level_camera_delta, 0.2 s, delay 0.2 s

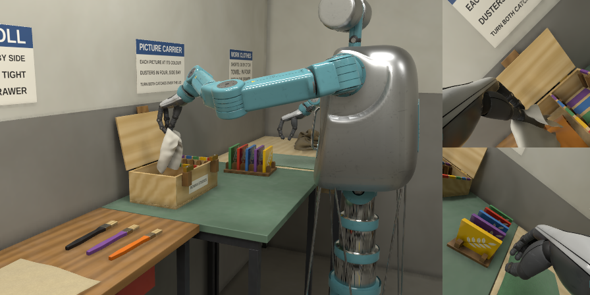R 303 311 1957, -15 99 -7, -88 -10 47, 17, tips 15 31 125, 21 63 125, 4 62 126. L -185 211 1489, -13 99 6, 90 14 -41, 0, tips 14 -40 126, 22 -53 126, 2 -51 127. Base. Camera 465, 0 18 98, 100 -1 0

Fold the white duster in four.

R500500500t500500500i500500500m500500500 L525553489489500475501t505462483i496526487m504514492 B500500500
